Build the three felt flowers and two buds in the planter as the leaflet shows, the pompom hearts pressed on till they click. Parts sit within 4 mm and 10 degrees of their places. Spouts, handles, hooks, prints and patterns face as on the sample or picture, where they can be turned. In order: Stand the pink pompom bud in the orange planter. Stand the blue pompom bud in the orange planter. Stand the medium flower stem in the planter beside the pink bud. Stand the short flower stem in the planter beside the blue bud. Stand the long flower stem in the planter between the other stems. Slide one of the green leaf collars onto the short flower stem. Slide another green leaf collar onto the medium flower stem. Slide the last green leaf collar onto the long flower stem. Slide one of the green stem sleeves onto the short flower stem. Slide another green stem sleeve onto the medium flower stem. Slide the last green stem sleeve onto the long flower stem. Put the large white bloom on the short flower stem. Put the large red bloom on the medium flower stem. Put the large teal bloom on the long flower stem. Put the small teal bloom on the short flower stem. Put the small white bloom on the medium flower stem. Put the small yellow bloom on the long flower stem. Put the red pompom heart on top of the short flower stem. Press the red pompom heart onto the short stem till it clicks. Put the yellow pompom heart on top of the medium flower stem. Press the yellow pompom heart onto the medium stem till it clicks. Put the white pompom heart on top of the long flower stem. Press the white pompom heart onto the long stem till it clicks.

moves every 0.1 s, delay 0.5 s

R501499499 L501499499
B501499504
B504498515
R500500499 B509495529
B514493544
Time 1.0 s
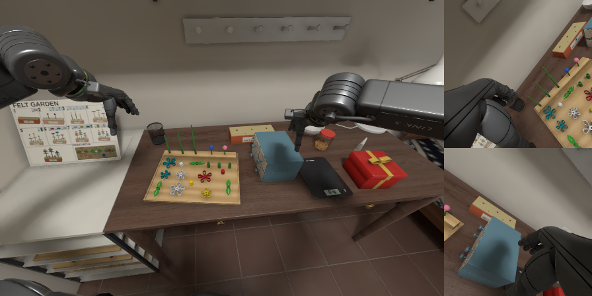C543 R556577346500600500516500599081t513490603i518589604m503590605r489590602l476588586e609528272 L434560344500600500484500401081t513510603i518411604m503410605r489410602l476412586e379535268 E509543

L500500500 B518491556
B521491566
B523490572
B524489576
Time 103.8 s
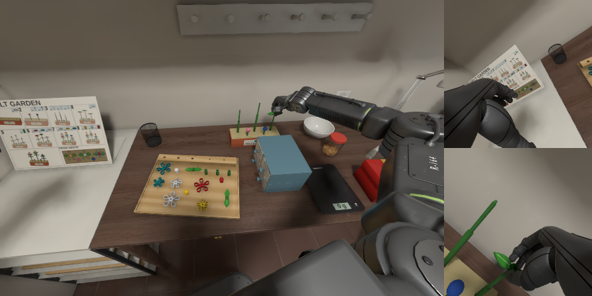C546 R563604411496596528487471595010t512528604i520552606m505550606r492535553l482534548e599554310 L385558296500600500535500406081t513510603i518411604m503410605r489410602l476412586e375533203 E479546

R499499500491500499500
R500499499
hold
hold
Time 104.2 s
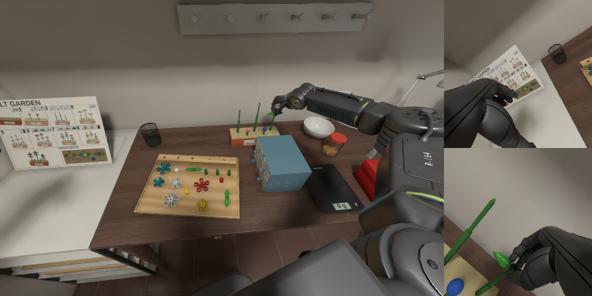C546 R563604412498598517487483598010t512528604i520552606m505550606r492535553l482534548e595552314 L385558296500600500535500407081t513510603i518411604m503410605r489410602l476412586e375533203 E479546

hold
R500500499498500499500
R500501499496500499500
R500502499494500499500
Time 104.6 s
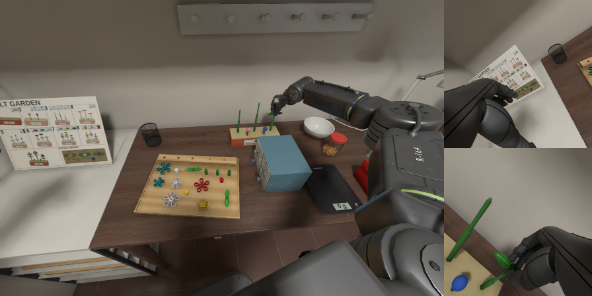C546 R563604412499600509487491599010t512528604i520552606m505550606r492535553l482534548e593551315 L385558296500600500535500406081t513510603i518411604m503410605r489410602l476412586e375533202 E479546

R499504500493500499500
R500509500
R500514499
R500519499
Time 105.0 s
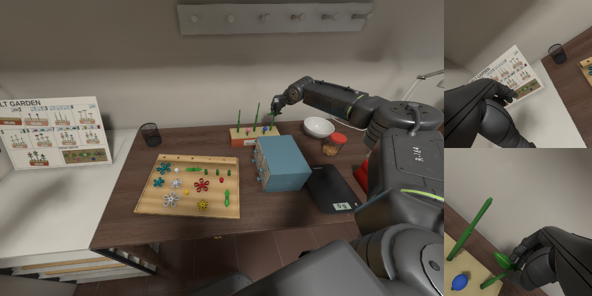C546 R563605412499600508487492599010t512528604i520552606m505550606r492535553l482534548e592551316 L385558296500600500535500407081t513510603i518411604m503410605r489410602l476412586e375533203 E479546

R500520499
R500521499
R500521499
R500518499
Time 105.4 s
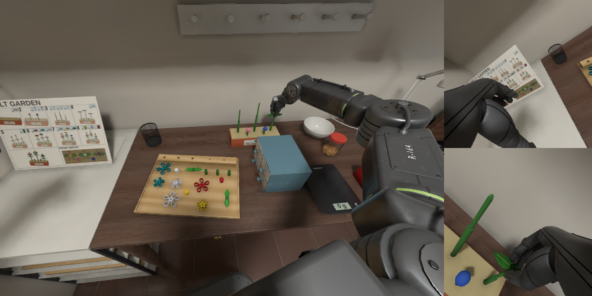C546 R562607412500600501487499599010t512528604i520552606m505550606r492535553l482534548e589552318 L385558296500600500535500406081t513510603i518411604m503410605r489410602l476412586e375533203 E479546

R500513499
R500508498
hold
hold
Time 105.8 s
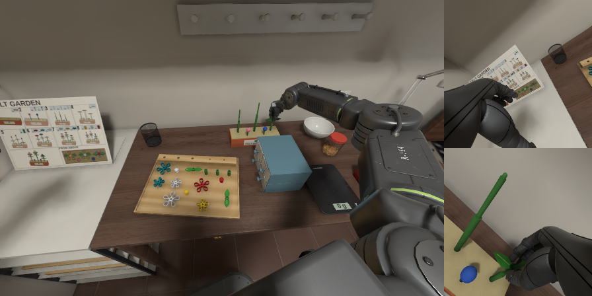C546 R562614412500600501487499599010t512528604i520552606m505550606r492535553l482534548e588555319 L385558296500600500535500406081t513510603i518411604m503410605r489410602l476412586e375533202 E479546

R500499499
hold
hold
Rt500501500m500499500
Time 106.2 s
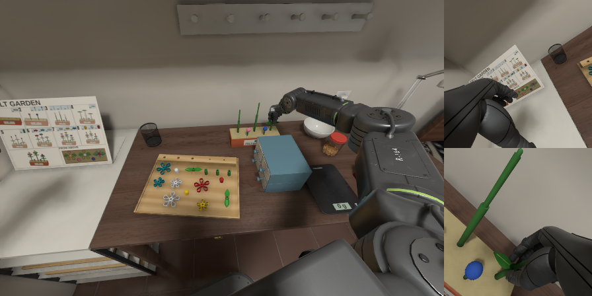C546 R562618412500600501487499599010t512528604i520552606m505550606r492535553l482534548e587556319 L385558296500600500535500406081t513510603i518411604m503410605r489410602l476412586e375533202 E479546

Rt500499500i500499500m500499500
Ri500501500m500501500
Rt500499500i500502500m500502500
Rt500498500i500503500m500503500
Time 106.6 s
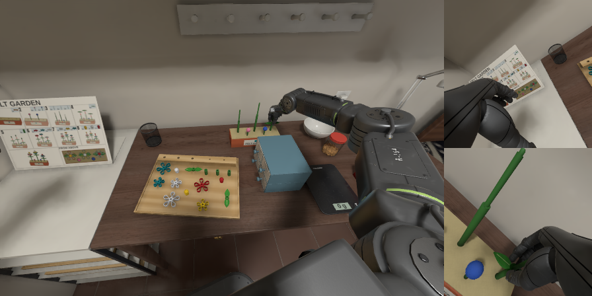C546 R562618412500600501487499599010t512528604i520552606m505550606r492535553l482534548e587557319 L385558296500600500535500406081t513510603i518411604m503410605r489410602l476412586e375533202 E479546

Rt500497500i500504500m500503500
Rt500493500i500507500m500508500r500500501l500500501
Ri500505500r500500502
Rl500499502
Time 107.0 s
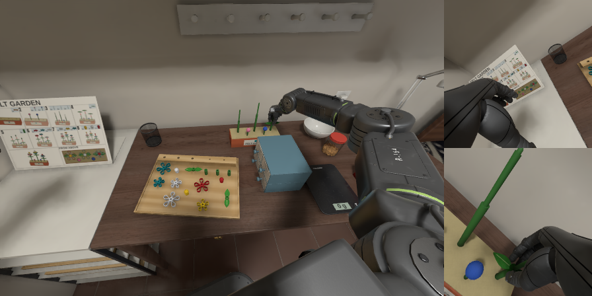C546 R562618412500600501487499599013t512527605i520553606m505551606r492535553l482534548e587557319 L385558296500600500535500406081t513510603i518411604m503410605r489410602l476412586e375533202 E479546

hold
Rr500499501
hold
hold
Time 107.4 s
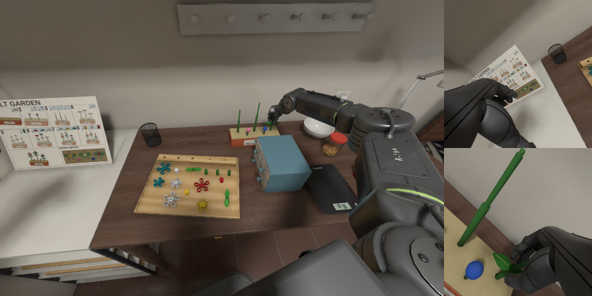C546 R562618412500600501487499599026t512520605i520559606m505559606r492534554l482534548e587557319 L385558296500600500535500406081t513510603i518411604m503410605r489410602l476412586e375533202 E479546

Rt501500500
hold
hold
R500490499
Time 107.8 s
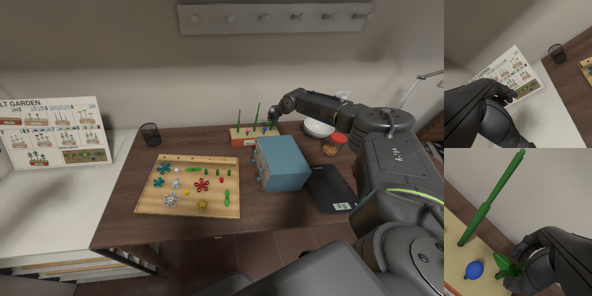C546 R562618412500600501487499599028t512520605i520560606m505560606r492534555l482533550e587557319 L385558296500600500535500406081t513510603i518411604m503410605r489410602l476412586e375533202 E479546

R500480499e501491501
R500471499e503485498
R500468498
R500467498
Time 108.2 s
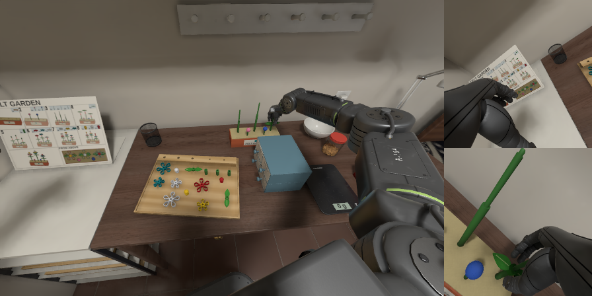C546 R562618412500600501487499599028t513519605i520560606m505560606r492534555l482533550e587557319 L385558296500600500535500406081t513510603i518411604m503410605r489410602l476412586e375533202 E479546

R500467497500499500500
R496468492500497500500
R491472485500495500500
R484481475500490500500
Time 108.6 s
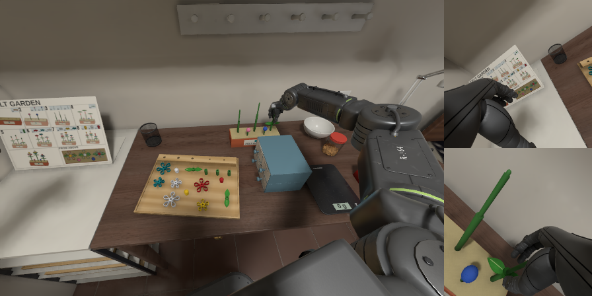C546 R562611412500600501487499599028t513519605i520560606m505560606r492534555l482533550e588553318 L385558296500600500535500406081t513510603i518411604m503410605r489410602l476412586e375533202 E479546

R480491467499486500500
R477499461499481500500
R474505458499478500500
R470510452499476501500
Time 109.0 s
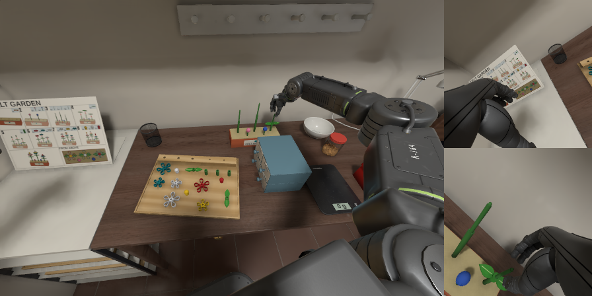C546 R561601410500600502484499599028t513519605i520560606m505560606r492534555l482533550e591550317 L385558296500600500535500406081t513510603i518411604m503410605r489410602l476412586e375533202 E479546

R466514447499475501500
R464516442499475501500
R462516440499475500500
R462517439499476500500e512503488
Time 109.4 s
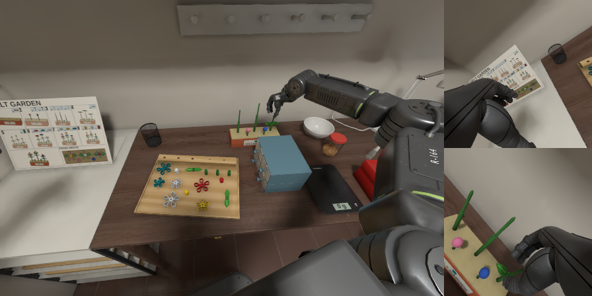C546 R554600400501600501467499594028t513519605i520560606m505560606r492534555l482533550e598549311 L385558296500600500535500406081t513510603i518411604m503410605r489410602l476412586e375533203 E479546

R462518439499476500500e509503491
R462519439499475501500e507502494
R462519439499475501500
R462519440499475501500
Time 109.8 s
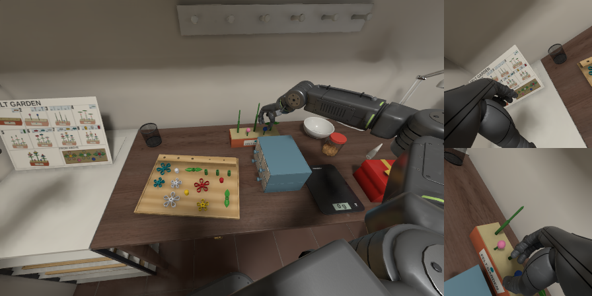C546 R542605380500600501440499580028t513519605i520560606m505560606r492534555l482533550e604551306 L385558296500600500535500406081t513510603i518411604m503410605r489410602l476412586e375533203 E479546

R462519440499475500500
R463520440499475500500
R464520441499475500500
R467519446499476500500
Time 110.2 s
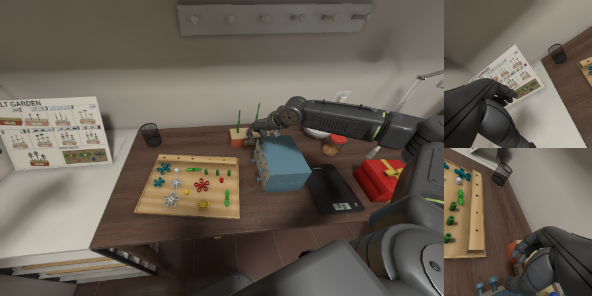C546 R531610364500600501423499564028t513519605i520560606m505560606r492534555l482533550e606552303 L385558296500600500535500406081t513510603i518411604m503410605r489410602l476412586e375533203 E479546

R470519452499476500500
R474519459499478500500e486505515
R477520464499480501500e485505515
R480524468500484501500e483507515
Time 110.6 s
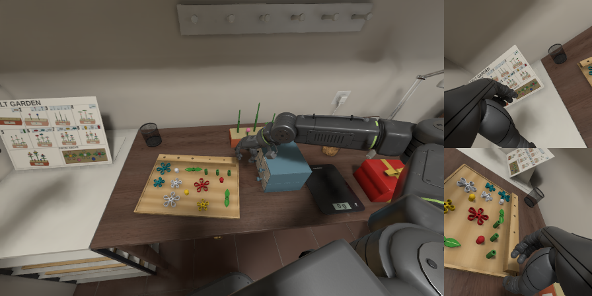C546 R522616343500600501409500541028t513519605i520560606m505560606r492534555l482533550e608554303 L388558293500600500536500407081t513510603i518411604m503410605r489410602l476412586e378533200 E479546

R483528472500488501500
R489527480500492500500
R494522488500495500500
R498513495
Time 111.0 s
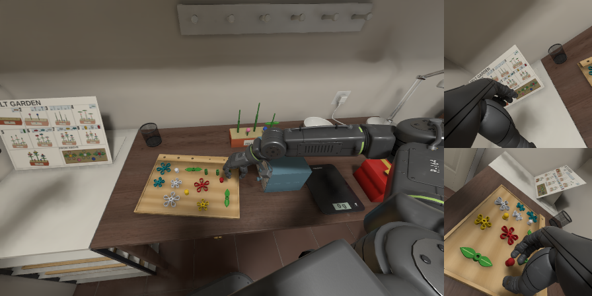C546 R512623328500600500401500514028t513519605i520560606m505560606r492534555l482533550e604556307 L388558293500600500536500407081t513510603i518411604m503410605r489410602l476412586e379533200 E479546

R500507498
hold
hold
hold
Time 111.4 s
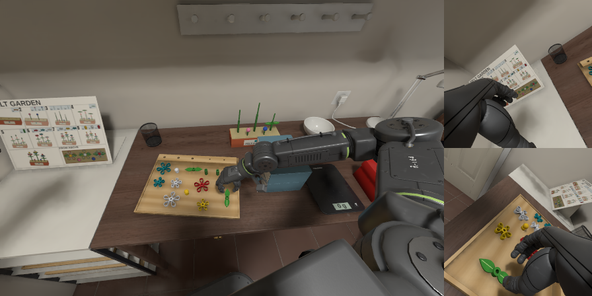C546 R506630324500600500400500506028t513519605i520560606m505560606r492534555l482533550e596558312 L385558296500600500535500406081t513510603i518411604m503410605r489410602l476412586e375533203 E479546

R500507499500501500500
R500515499500502500500
R500520499
R500520499
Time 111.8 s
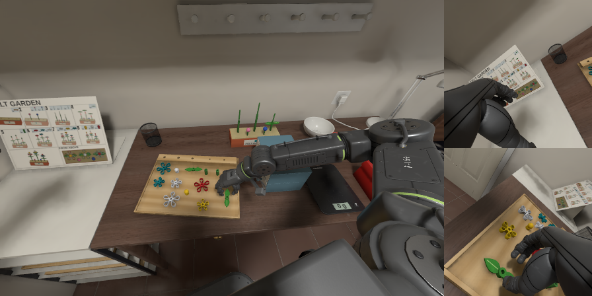C546 R505632324500600500400500505028t513519605i520560606m505560606r492534555l482533550e596559313 L385558296500600500535500406081t513510603i518411604m503410605r489410602l476412586e375533203 E479546

R501516499
R501512499
R501507500
hold
hold
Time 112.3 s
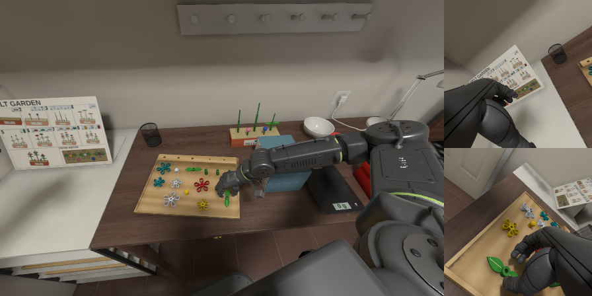C546 R508638322500600500400500506028t513519605i520560606m505560606r492534555l482533550e597562312 L388558293500600500536500407081t513510603i518411604m503410605r489410602l476412586e379533200 E479546

R500500499
hold
Rm500499500
Rt500506500i500494500m500494500
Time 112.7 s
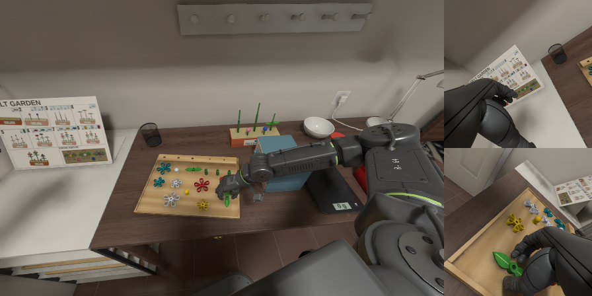C546 R505641324500600500400500507028t513519605i520560606m505560606r492534555l482533550e594563313 L385558296500600500535500406081t513510603i518411604m503410605r489410602l476412586e375533203 E479546

hold
Ri500493500m500494500
Rt500505500i500493500m500494500
Rt500505500i500493500m500494500
Rt500505499i500492499m500494499
Rt500504499i499496499m500498499
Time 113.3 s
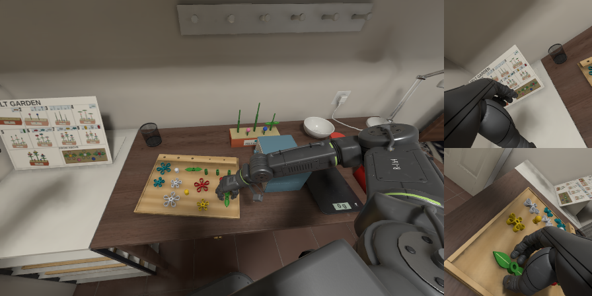C546 R508641322500600500400500506020t513523605i520556606m505555606r492534555l482533550e597564312 L388558293500600500536500407081t513510603i518411604m503410605r489410602l476412586e379533200 E479546

Ri499498499r500500499l501500499
Rr500501498
Rm500498499l501501498
Ri500499499
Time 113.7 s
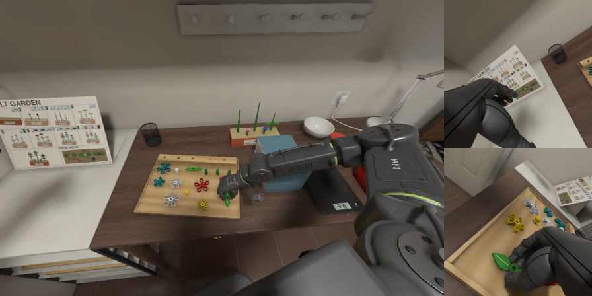C546 R508641322500600500400500506011t513526605i521549606m505550606r492534555l482533550e597564312 L388558293500600500536500407081t513510603i518411604m503410605r489410602l476412586e379533200 E479546

hold
hold
R501492500500502500500
R501483502500503501500
R503472512500505501500
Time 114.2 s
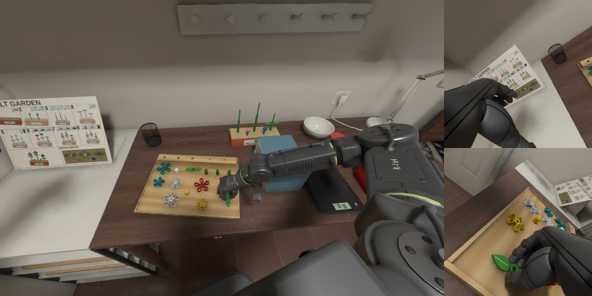C546 R508641322500600500400500506011t513526605i520549606m505550606r492534553l483533548e597564312 L388558293500600500536500407081t513510603i518411604m503410605r489410602l476412586e379533200 E479546

R505467522500506502500
R506468527501511502500
R507473528501517503500
R507477529502522504500
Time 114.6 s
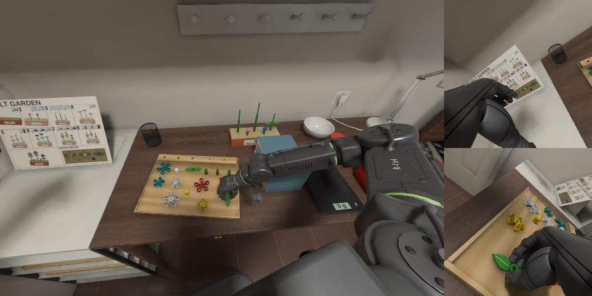C546 R508640322500600500400500507011t513526605i520549605m505550606r492534553l483534548e597563312 L388558293500600500536500407081t513510603i518411604m503410605r489410602l476412586e379533200 E479546

R508477532502524504500
R509475537503524504500
R510472542503524504500e504492497
R511471546503524504500
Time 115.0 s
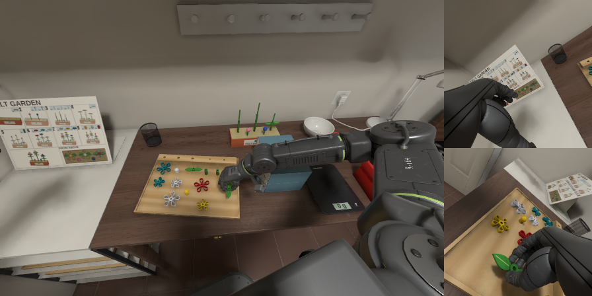C546 R509631329498600501401498516011t513526605i520549605m505550606r492534553l483534548e601559310 L388558293500600500536500407081t513510603i518411604m503410605r489410602l476412586e379533200 E479546

R511470549503525505500
R511470549503525505500
R511470550503525504500
R511470550503524504500
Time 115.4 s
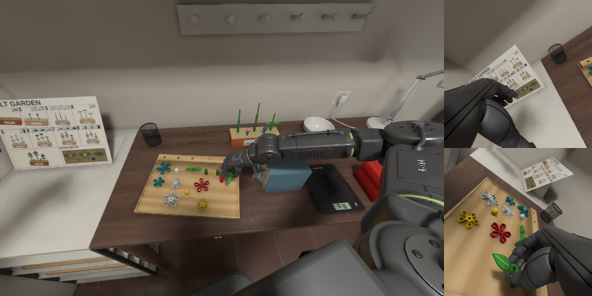C546 R511623339495600504409494540011t513527605i520549605m505550606r492534553l483534548e603558307 L388558293500600500536500407081t513510603i518411604m503410605r489410602l476412586e379533200 E479546

R511470550504524503500
R511470550505524503500
R510471550505525502500
R510471550505525502500e482493515
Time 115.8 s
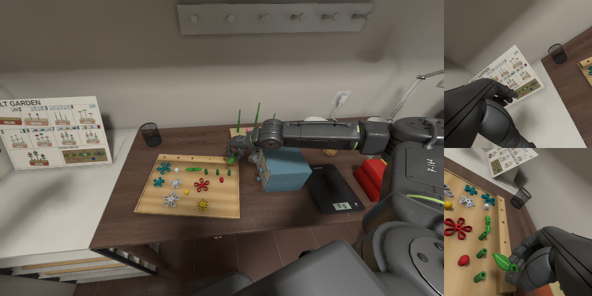C546 R512613357491599508424488564011t513527605i520549605m505550606r492534553l483534548e600555309 L385558296500600500535500406081t513510603i518411604m503410605r489410602l476412586e375533203 E479546

R510472549505525501500e480491516
R510474546505525501500
R509477542505524501500
R507481536505524502500
